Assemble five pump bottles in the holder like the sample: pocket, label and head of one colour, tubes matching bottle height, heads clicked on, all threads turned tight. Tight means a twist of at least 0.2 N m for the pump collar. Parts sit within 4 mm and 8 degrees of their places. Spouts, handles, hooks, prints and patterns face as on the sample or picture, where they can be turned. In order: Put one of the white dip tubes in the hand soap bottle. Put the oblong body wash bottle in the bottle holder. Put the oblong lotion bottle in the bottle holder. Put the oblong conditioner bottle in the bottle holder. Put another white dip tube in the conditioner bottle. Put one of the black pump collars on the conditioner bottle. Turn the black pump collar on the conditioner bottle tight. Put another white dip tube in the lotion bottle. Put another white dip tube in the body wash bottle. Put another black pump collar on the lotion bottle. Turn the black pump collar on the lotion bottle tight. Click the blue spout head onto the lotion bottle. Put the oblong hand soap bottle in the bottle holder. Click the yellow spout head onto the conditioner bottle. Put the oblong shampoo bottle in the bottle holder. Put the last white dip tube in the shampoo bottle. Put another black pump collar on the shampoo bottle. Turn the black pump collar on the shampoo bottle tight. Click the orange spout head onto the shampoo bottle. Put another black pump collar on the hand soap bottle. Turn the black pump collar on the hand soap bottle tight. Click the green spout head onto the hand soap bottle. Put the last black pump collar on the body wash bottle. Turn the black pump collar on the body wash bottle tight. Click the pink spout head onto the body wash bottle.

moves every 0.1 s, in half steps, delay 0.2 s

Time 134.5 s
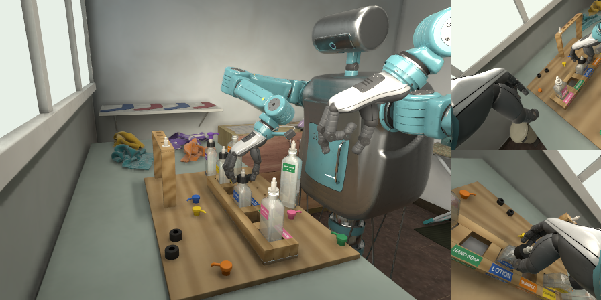C516 R515579445500600500404500471042t515519624i524575625m506575625e509514518 L554535374499598521600500503025t515481624i515426625m507456574e641522353

R499502502501396498500e493500574
R497502501501406498500
R496498499499418497500
R498500499499424497500
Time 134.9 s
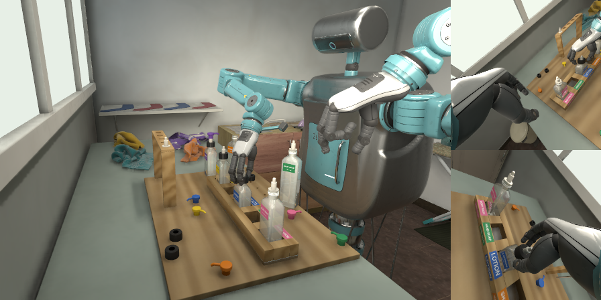C516 R515579446499600501453500412041t515519624i524575625m506575625e506515536 L554535374499598521600500503025t515481624i515426625m507456574e641522353

R498500499500424500500
R498500499500424500500e494552492
R499500497500420500500
R500502500500410500500
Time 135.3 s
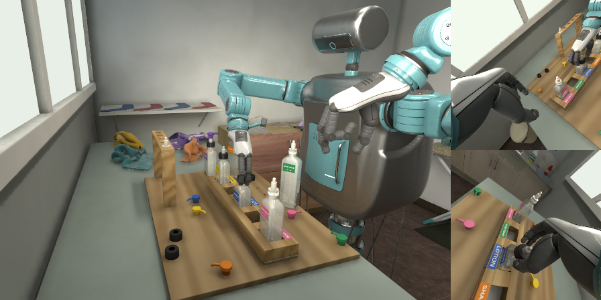C516 R515579446500600501509501400041t515519624i524575625m506575625e505517540 L554535374499598521600500503025t515481624i515426625m507456574e641522353

R501500498500398500500
R503500499500390500500e512528411
R501500498500388500500
R500500500499396502500
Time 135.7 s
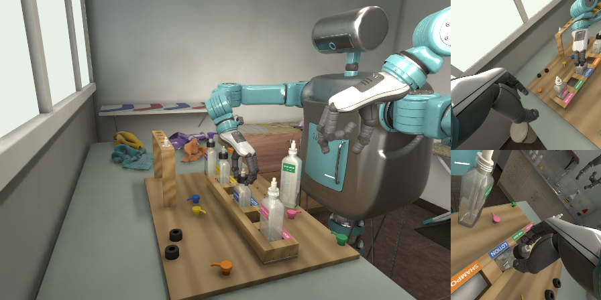C516 R515579446500600501566500425041t515519624i524575625m506575625e505529531 L554535374499598521600500503025t515481624i515426625m507456574e641523353

R500500500499412502500e530494409
R500500500499444502500
R500500500501476503500
hold
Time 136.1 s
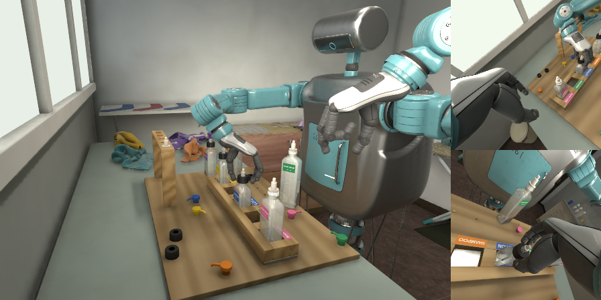C516 R515579445501600499599499489041t515519624i524575625m506575625e510531512 L554535374499598521600500503025t515481624i515426625m507456574e641523353

hold
hold
R500500500500502500500t500504500i500496500m500496500
R500500500500504500500t500505500
